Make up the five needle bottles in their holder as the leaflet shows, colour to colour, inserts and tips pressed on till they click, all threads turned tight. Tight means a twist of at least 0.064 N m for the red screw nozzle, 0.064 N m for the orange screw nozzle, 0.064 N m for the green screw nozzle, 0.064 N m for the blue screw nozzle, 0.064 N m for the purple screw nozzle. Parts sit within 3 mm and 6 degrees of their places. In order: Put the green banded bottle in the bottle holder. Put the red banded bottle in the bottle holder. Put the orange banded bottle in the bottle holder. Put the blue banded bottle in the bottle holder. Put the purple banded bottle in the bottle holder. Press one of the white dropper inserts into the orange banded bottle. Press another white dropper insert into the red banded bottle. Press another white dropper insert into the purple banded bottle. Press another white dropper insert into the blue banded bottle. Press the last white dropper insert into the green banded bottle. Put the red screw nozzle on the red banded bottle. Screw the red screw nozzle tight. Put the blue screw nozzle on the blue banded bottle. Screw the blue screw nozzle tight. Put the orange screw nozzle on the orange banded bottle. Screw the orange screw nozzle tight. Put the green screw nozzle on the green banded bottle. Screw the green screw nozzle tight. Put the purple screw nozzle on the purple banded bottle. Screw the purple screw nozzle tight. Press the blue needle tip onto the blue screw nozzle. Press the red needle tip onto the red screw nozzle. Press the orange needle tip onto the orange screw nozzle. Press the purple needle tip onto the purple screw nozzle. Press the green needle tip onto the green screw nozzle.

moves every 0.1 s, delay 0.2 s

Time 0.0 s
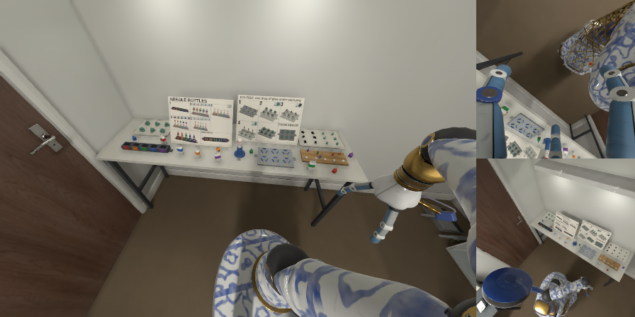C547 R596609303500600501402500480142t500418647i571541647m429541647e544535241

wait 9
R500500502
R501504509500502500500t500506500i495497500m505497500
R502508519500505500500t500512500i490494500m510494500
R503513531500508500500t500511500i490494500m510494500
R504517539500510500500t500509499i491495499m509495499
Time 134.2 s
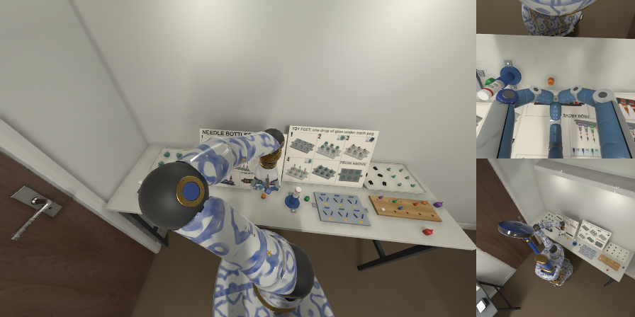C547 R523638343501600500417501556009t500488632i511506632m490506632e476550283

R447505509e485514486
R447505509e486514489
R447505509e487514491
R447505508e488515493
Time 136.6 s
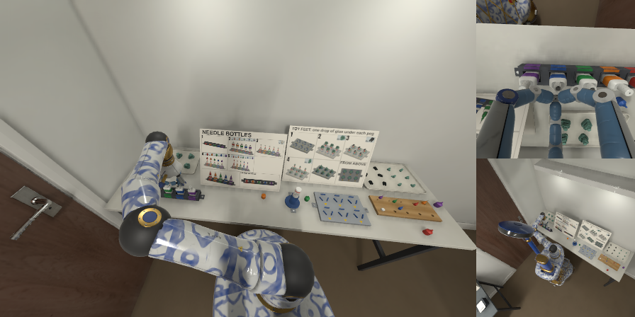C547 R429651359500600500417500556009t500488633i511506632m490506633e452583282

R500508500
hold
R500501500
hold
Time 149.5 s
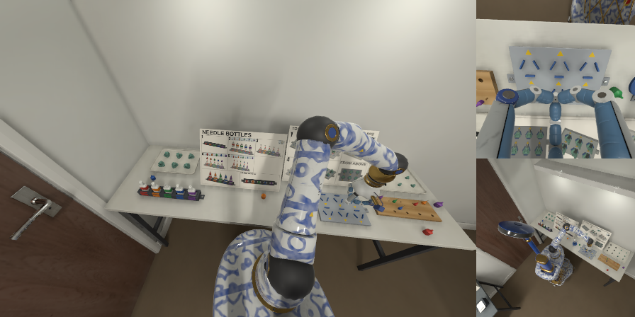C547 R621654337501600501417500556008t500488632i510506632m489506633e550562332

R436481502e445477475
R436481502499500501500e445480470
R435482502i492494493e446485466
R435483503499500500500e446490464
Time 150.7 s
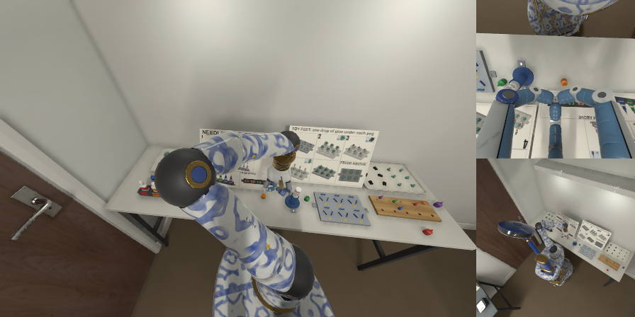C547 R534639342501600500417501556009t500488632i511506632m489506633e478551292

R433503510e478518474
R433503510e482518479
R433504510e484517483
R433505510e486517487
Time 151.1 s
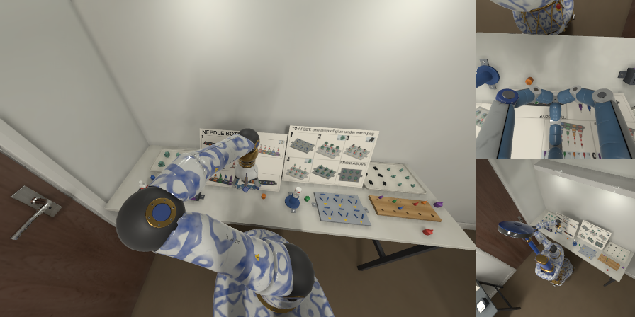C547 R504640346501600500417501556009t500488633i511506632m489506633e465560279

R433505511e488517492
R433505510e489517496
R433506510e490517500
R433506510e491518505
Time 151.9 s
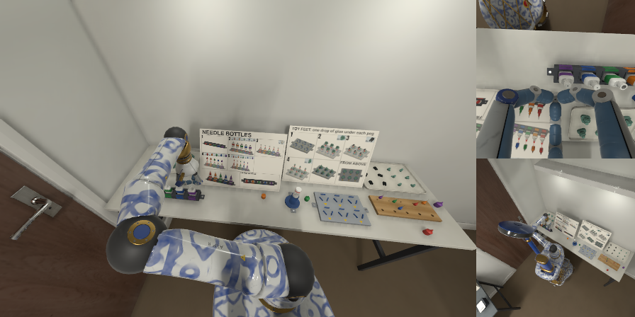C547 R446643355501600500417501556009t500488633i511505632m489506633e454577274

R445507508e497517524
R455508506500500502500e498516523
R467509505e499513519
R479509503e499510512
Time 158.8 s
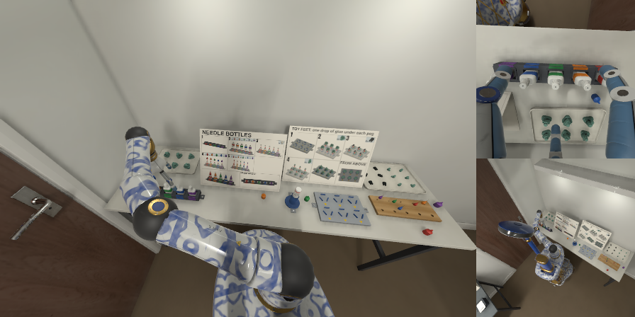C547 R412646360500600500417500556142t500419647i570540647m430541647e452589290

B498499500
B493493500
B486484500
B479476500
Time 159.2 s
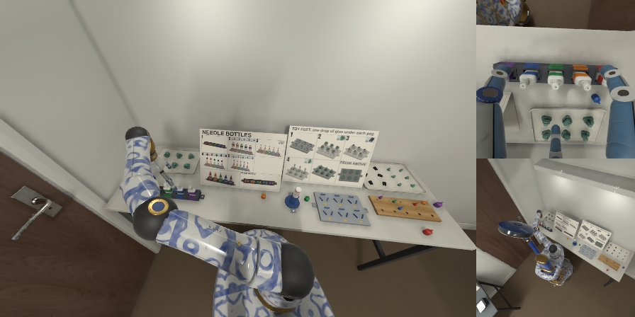C547 R412647360500600500417500556142t500418647i571541646m430541647e453589290

B473470500
B468466500
B465462500
B464460500
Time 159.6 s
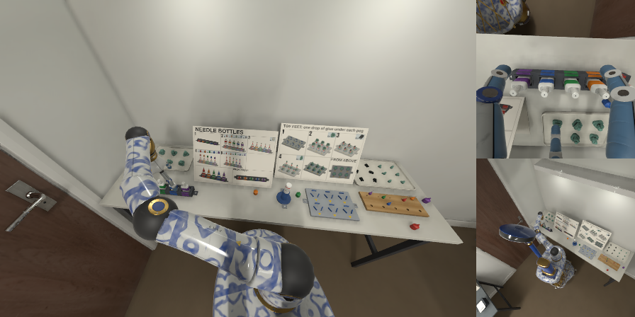C547 R412647360500600500417500556142t500418647i571541646m430541647e452589290

B465461500
B467464500
B471468500
B476473500
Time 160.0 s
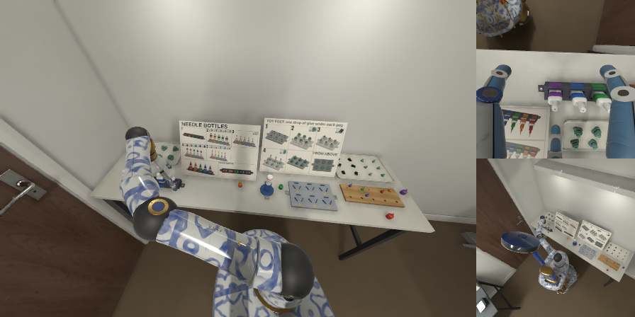C547 R412646361500600500417500556142t500418647i571541646m430541647e452589290

B482480500
B489488500
hold
hold
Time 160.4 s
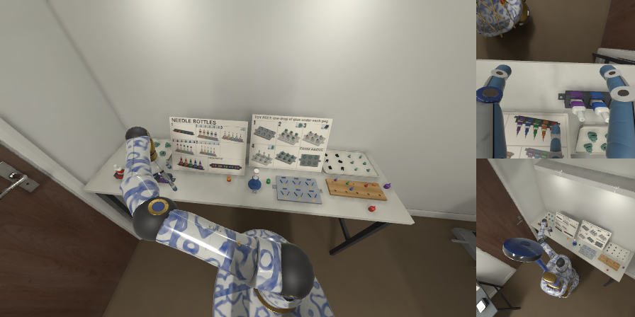C547 R412646361500600500417500556142t500418647i571541646m430541647e452589290

hold
hold
hold
hold
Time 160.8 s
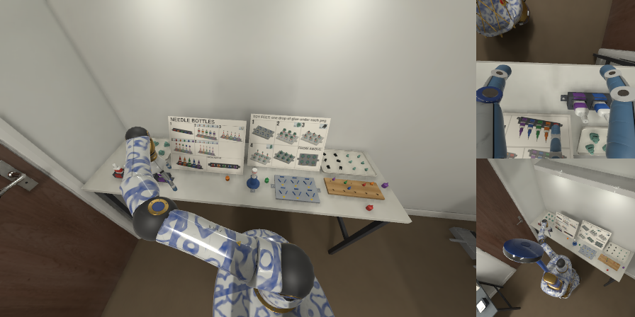C547 R412646361500600500417500556142t500418647i571541646m430541647e452589290

R510500499t500504500i496498500m504497500
R521500498t500510500i491495500m509495500
R533500496t500511500i489494500m510494500
R543500496t500510500i490494500m510494500e500489478
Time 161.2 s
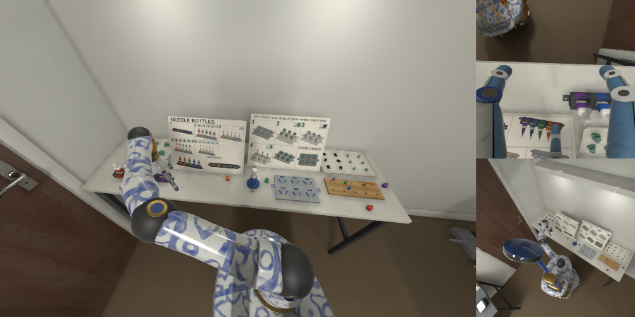C547 R417647360499600500417500556138t500423647i566538647m434538647e452587287

R549501495t500507500i490494500m510494500
R552501495501499499500t500506500i490494500m510494500
R554501495t500505499i490494500m510494500e504486486
R554500494t500506499i490494500m510494500e504489490
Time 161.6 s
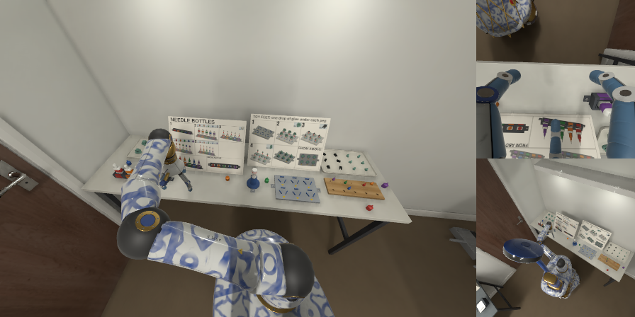C547 R438648358499600500417499555110t500434647i554531647m446531647e453580278

R553500494t500507500i490494500m510494500e505489494
R554501495t500508500i490494500m510494500e506488498
R554501495t500509500i490494500m510494500e506488501
R555500495500499498500t500509500i490494500m510494500e507489504
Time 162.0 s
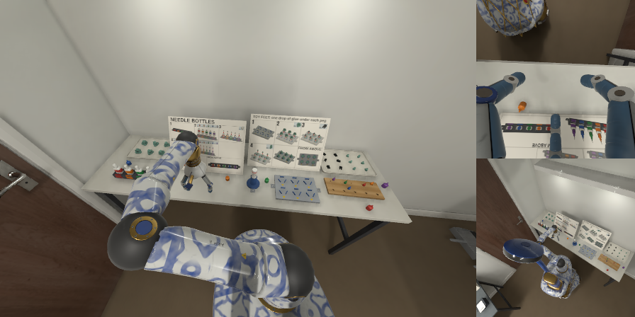C547 R458648355498600500417499555090t500441647i543525647m457525647e455576275

R554501495t500509500i489494500m511494500e507489507
R554501495t500510500i489494500m511494500e508489511
R555501496500500499500t500512500i489494500m511494500e509489515
R554501496t500512500i495497500m505497500e510490518
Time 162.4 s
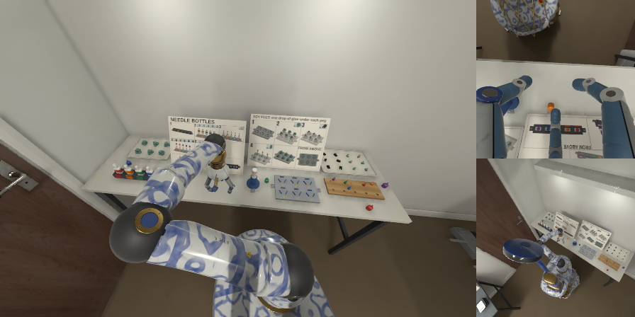C547 R486650352499600500416499554061t500454647i530517647m470517647e459569278

R554501496t500512500i495497500m505497500e511490521
R554502495500499499500t500512500e513490524
R555502496t500503499i493496498m507496498e516490527
R555502496t500513495i482489491m519489491e519490530
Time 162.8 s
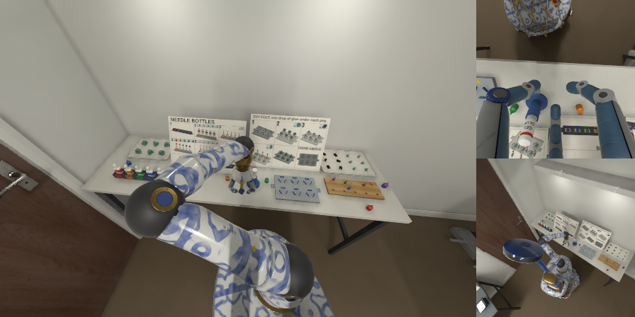C547 R509651350499600500416499554040t500469647i523513647m477513647e465563288

R555502496t500504500i501500500m499500500e521491532
R555502496t500509498i493496497m507496497e525492533
R555502497t500498502i510506504m490506504e528492534
R554502497500499499500e531494534
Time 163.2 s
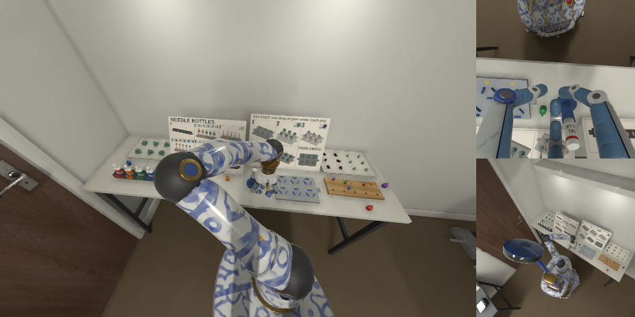C547 R530652348499600500415499553022t500477645i515508644m486508644e472560298

R554503496t500496502e534496533
R555503496e537497532
R555503496e540499531
R555503497e541502529
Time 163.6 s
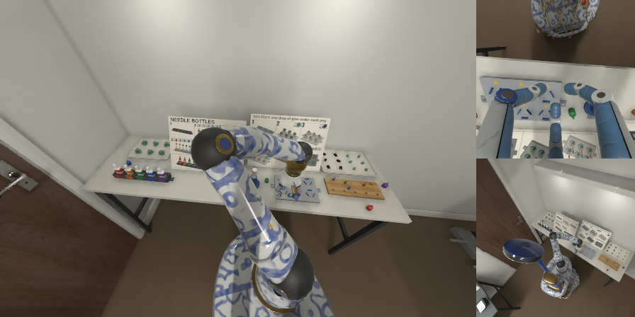C547 R554653346499600500415499552033t500475646i521512646m479512646e487556313

R555503497500500499500e543504527
R554503496500499499500e544506524
R554503496e545508521
R554503496e546510518
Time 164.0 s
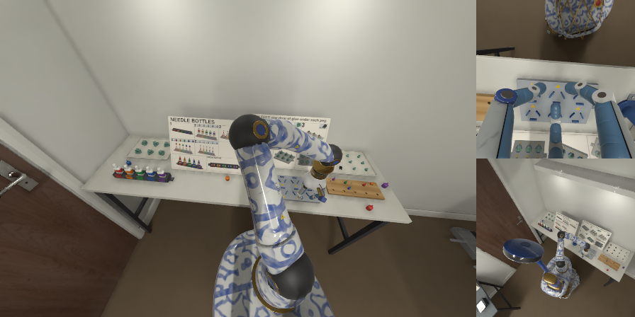C547 R578655344499600500415499552035t500474647i522512646m478513646e506557326

R554504496e546511516
R554504496500500500500e547513513
R553504496e547515510
R554503497501499499500e546517507
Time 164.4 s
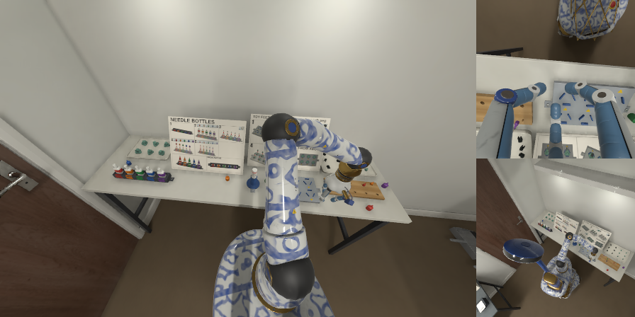C547 R603656342499600500414500551035t500474647i522512646m478513646e527561335

R554503497e546517503
R553504496e547519500
R553504496e547521497
R553505497501500500500e547522493
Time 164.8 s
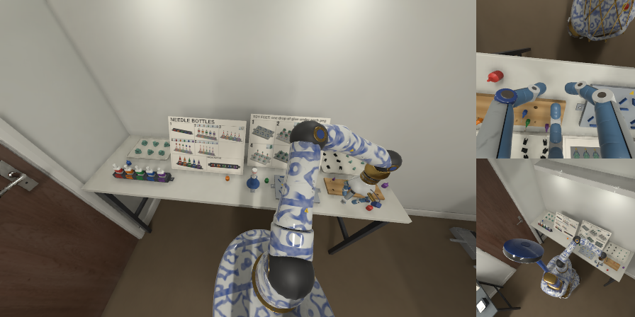C547 R627658340499600499414500551035t500474647i522512646m478513646e548569338

R548506497e543521490
R541507498502500499500e536520490
R529508499
R520508499
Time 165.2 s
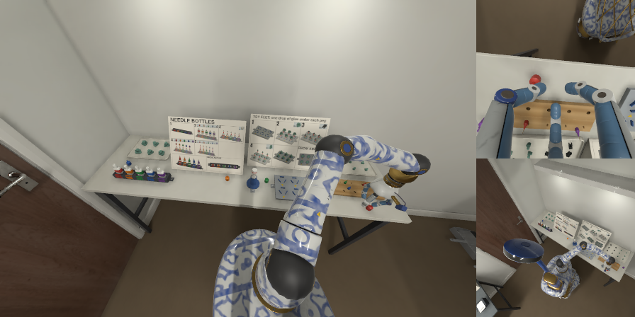C547 R648660338499600499414499550035t500474647i522512646m478513646e569579335

R510505500
hold
hold
hold
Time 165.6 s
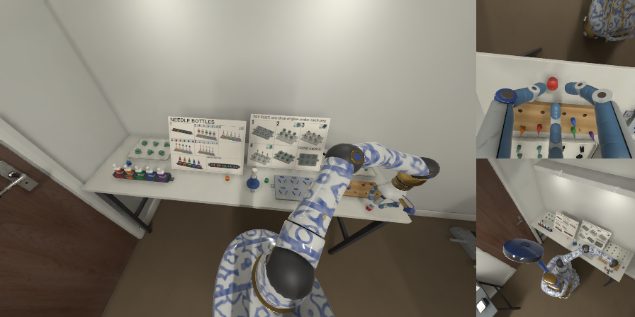C547 R656663338499600500414499550035t500474647i522512646m478513646e578584332

hold
hold
R501499500
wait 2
R500500500
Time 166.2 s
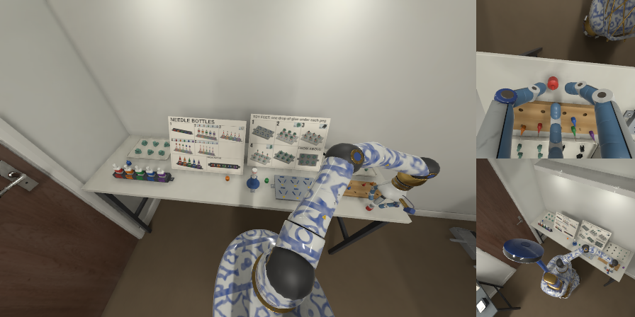C547 R656662338500600500414500550035t500474647i522512646m478513646e577584332

hold
R501504501
R504510501
R504515501
R502518500
R500517500
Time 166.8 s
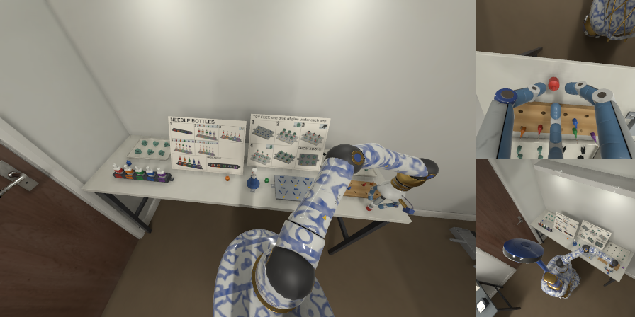C547 R657665338500600500414500550035t500474647i522512646m478513646e579587332

R500514500
R500509499
hold
hold
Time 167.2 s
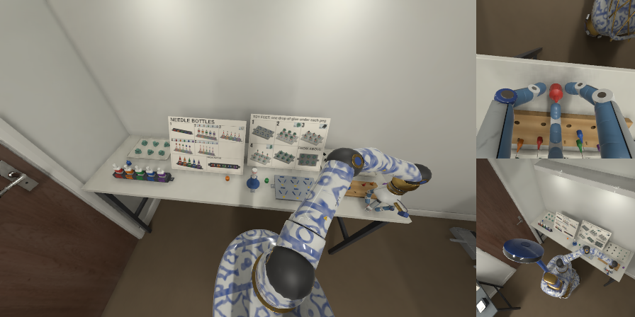C547 R658672338500600500414500550035t500474647i522512646m478513646e580589332

hold
Rt500505500i496498500m504498500
hold
Rt500505500m504498500
Rt500505500i496498500m504498500
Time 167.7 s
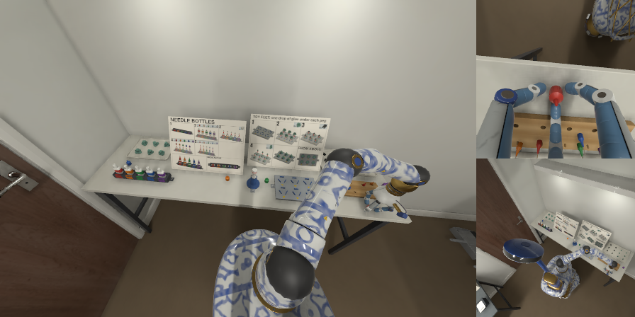C547 R658673338500600500414500550031t500477647i521512646m480512646e580590332

Rt500505500i496498500m504498500
Rt500505500m504497500
Rt500505500i496498500m504497500
Rt500501500i499500500m501499500
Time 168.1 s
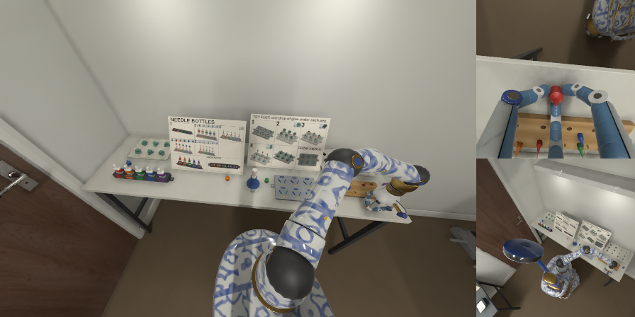C547 R658673338500600500414500550022t500482647i517510646m484510647e580590332

Rt500504498i495497498m505497498
Rt500506496i492495495m509495495
hold
hold
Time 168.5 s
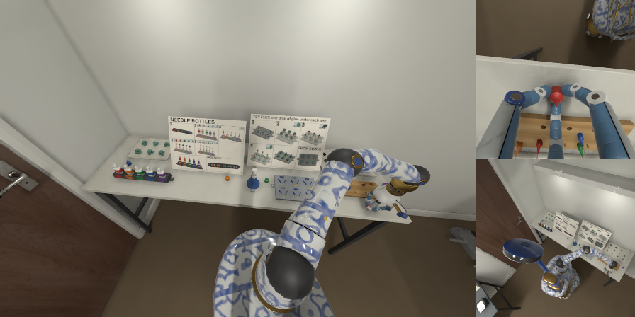C547 R658673338500600500414500550018t500484647i515509647m485509647e580589332

Ri493496497m507496496
hold
hold
R500495500500497500500
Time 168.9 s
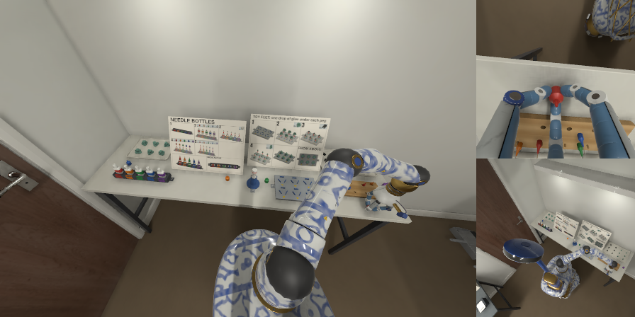C547 R658673338500600500414500550017t500484646i515509646m486508646e580589332

R500488501500494500500
R500480501500490500500e497493499
R500475500500486500500
R500476500500487500500
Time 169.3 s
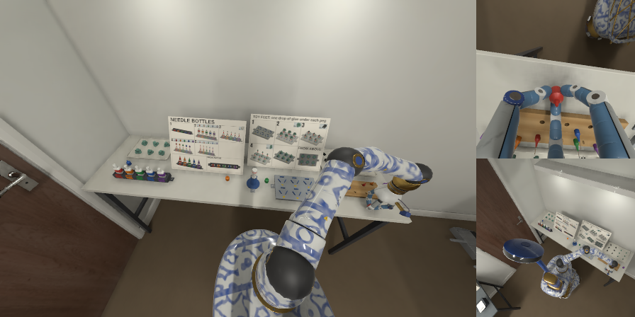C547 R658668338500600500409500542017t500484646i515509646m486508646e579587332

R500481500500489500500
R500489500
R500497500
hold
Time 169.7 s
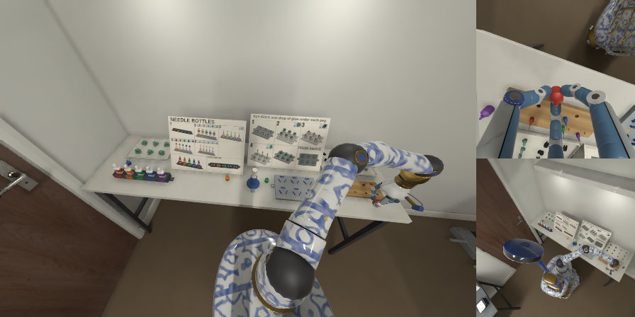C547 R658659338500600500404500528017t500484646i515509646m486508646e579583330

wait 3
B501502500
B504508500
B510516500
R499499500500499500500 B515524500
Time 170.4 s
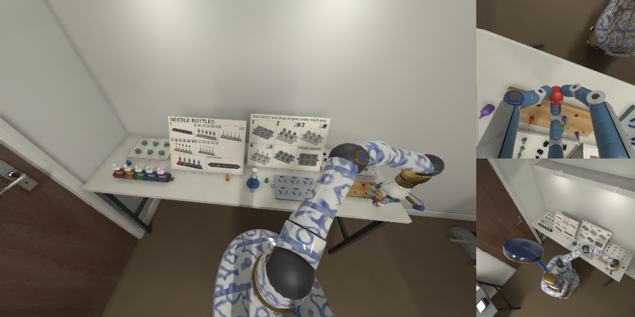C547 R658659338500600500404500528017t500484646i515509646m486508646e578583330

B520532500
R499499500 B524539500
B527545500
B530550500
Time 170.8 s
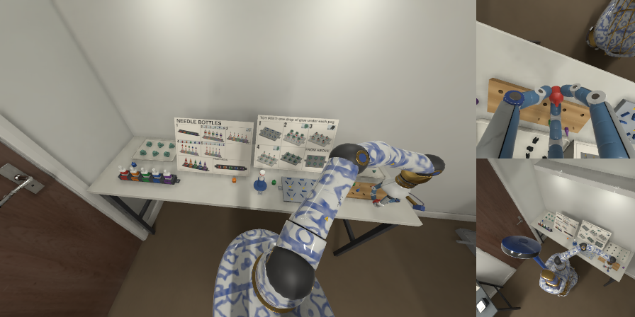C547 R658659338500600500404500527017t500484646i515509646m486508646e579583330

B533554500
B534556500
B534556500
B534556500
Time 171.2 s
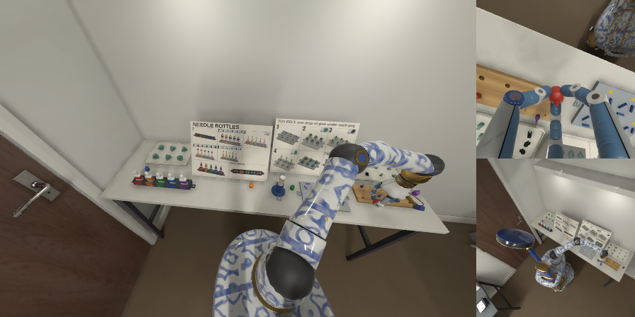C547 R658659338500600500404500527017t500484646i515509646m486508646e579583330

B533554500
B531551501
B528546501
B525540500
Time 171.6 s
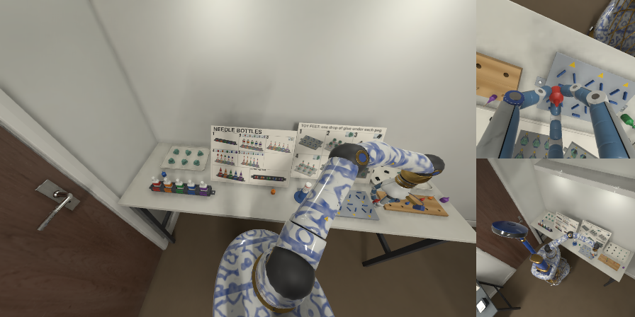C547 R658659338500600500404500527017t500484646i515509646m486508646e579583330

B521534500
B516527500
B511518500
B506509500
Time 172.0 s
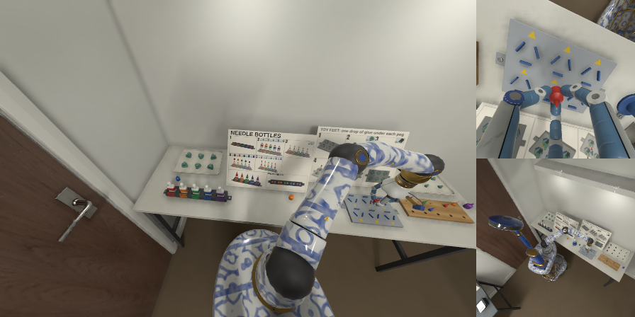C547 R658659338500600500404500527017t500484646i515509646m486508646e579583330

hold
hold
hold
hold
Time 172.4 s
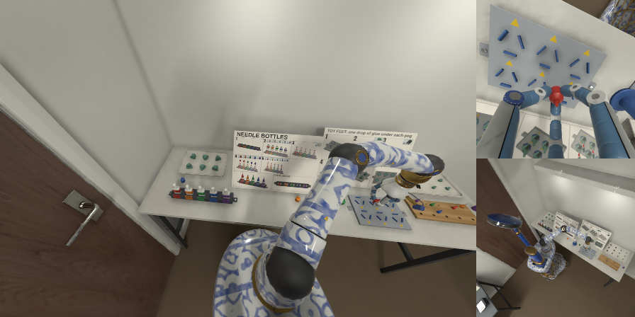C547 R658659338500600500404500527017t500484646i515509646m486508646e579583330

R492494498500498500500
R482487495500496500500
R471481492500499500500
R463478489499503500500
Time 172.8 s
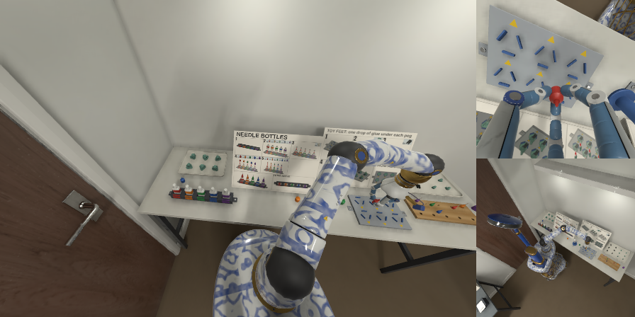C547 R655657338500600500403500525017t500484646i515509646m486508646e577581330

R456476488499504500500e461456491
R452475488499503500500t500505498i492495496e462447477
R450475487e464448468
R450475488499499501500e463455465
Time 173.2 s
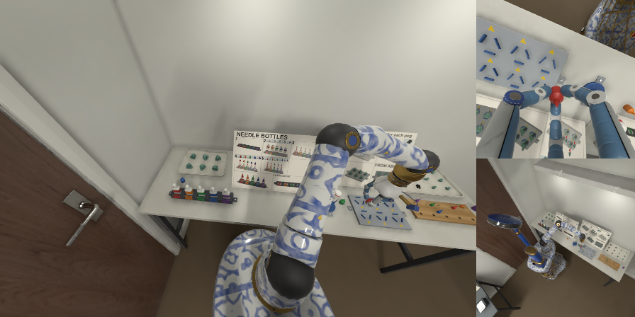C547 R638648333501600501404501528017t500485646i515509646m486508646e563565329

R449478491499496501500
R447481494499494501500
R446485498499491501500
R445489501498488500500e467478461
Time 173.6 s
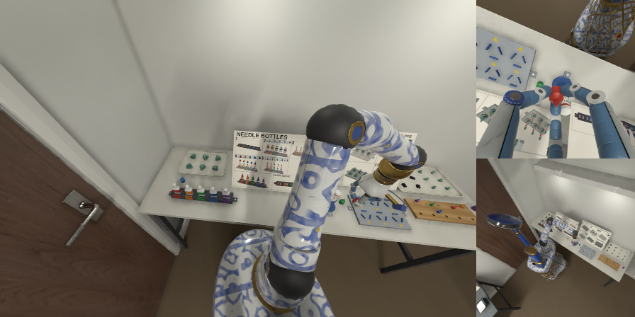C547 R615639328501600501403501525017t500484646i515508646m486508646e545544315

R444492505498486500500e474481458
R444495507499485501500e486484451
R444496507500485501500
R444497508499485501500
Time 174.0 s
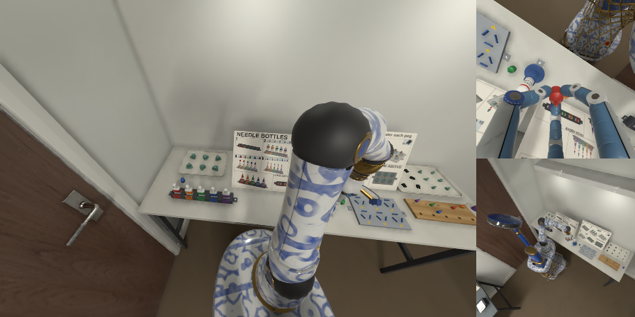C547 R591635329501600500400501506017t500484646i515508646m486508646e531534296

R444498508499485501500e536498451
R445498508500486501500
R444498507500486501500
R444498508500485501500
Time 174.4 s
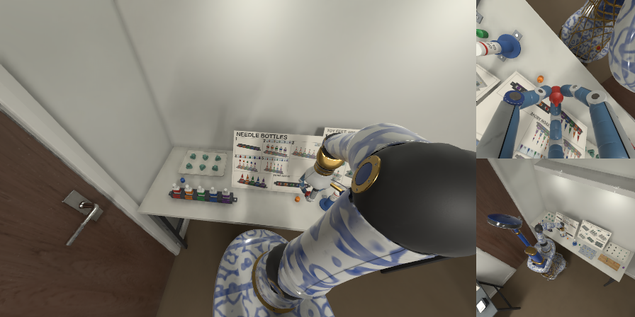C547 R566635333501600500401501483017t500484646i515508646m486508646e540530270

R445498509500483501500
R444499508499482502500
R444499508499482502500
R444499508500481501500
